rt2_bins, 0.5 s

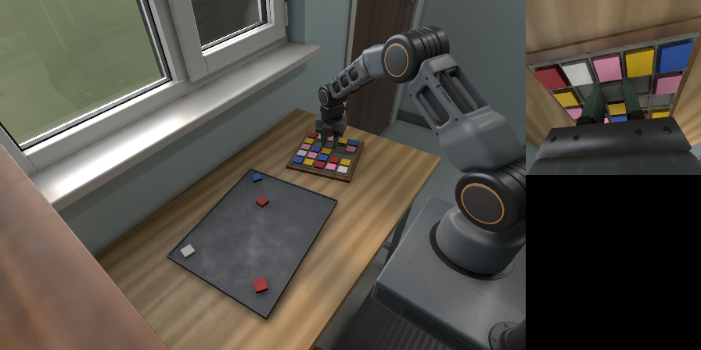R 549 -226 34, 0 0 -100, -96 -28 0, 30. Base. Camera 106 545 689, 54 -51 -67, -75 -66 -9

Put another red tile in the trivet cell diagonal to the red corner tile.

0 128 129 137 128 128 130 154 128 128 128
